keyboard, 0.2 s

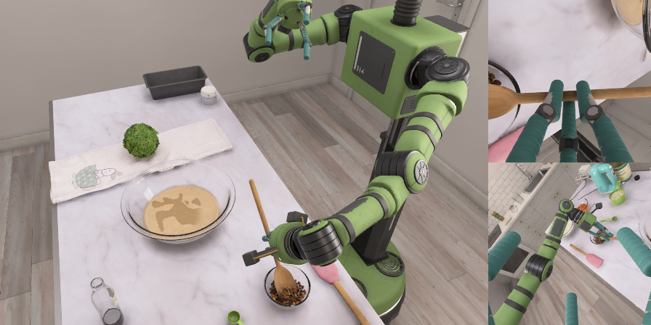R 113 340 828, -9 32 -94, -99 11 13, 102. L 64 703 544, -31 76 58, -69 -60 42, 17. Camera 794, 0 64 76, 100 0 0

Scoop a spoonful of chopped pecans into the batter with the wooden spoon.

L> f4 s1 k4 l2 x16
